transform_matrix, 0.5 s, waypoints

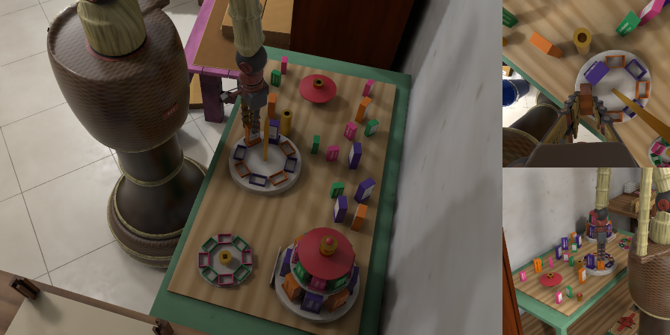R 398 155 888, 1 1 -100, 93 -36 0, 23. Base. Camera 956 -513 1986, -35 42 -84, 76 65 0
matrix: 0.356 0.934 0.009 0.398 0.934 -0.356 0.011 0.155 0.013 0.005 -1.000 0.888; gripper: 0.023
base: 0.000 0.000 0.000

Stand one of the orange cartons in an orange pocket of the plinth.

matrix: 0.359 0.933 0.011 0.398 0.933 -0.359 0.013 0.155 0.016 0.006 -1.000 0.886; gripper: 0.037
